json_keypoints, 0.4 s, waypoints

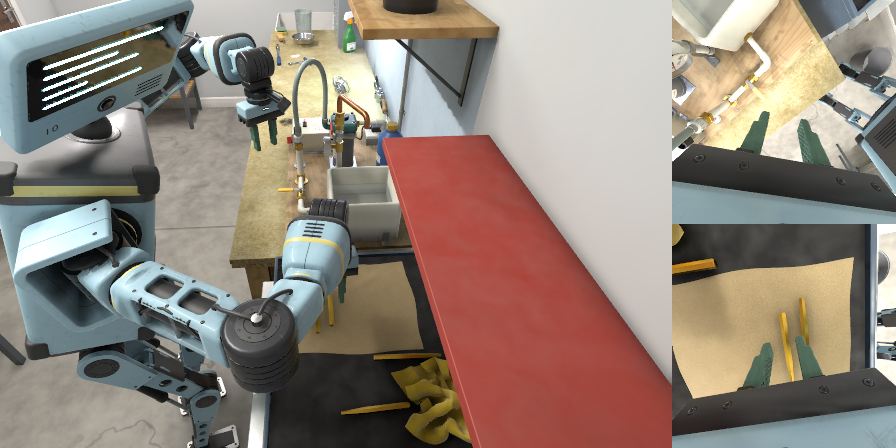R 424 -334 46, -7 -20 -98, -95 30 1, 32. L 429 98 210, 0 0 -100, -97 -25 0, 41. Base. Camera 201 -816 746, 32 67 -67, 90 -43 0
{"right": {"points": [432.6, -310.7, 163.6, 448.9, -342.1, 46.0, 399.0, -326.3, 46.5]}, "left": {"points": [429.1, 98.7, 330.3, 399.7, 90.8, 210.3, 458.3, 106.1, 210.2]}, "base": [0.0, 0.0, 0.000]}

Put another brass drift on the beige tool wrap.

{"right": {"points": [412.7, -376.8, 173.4, 441.2, -397.6, 55.7, 389.4, -405.2, 56.2]}, "left": {"points": [429.1, 98.3, 330.3, 399.7, 90.5, 210.4, 458.3, 105.8, 210.3]}, "base": [0.1, -0.1, 0.000]}
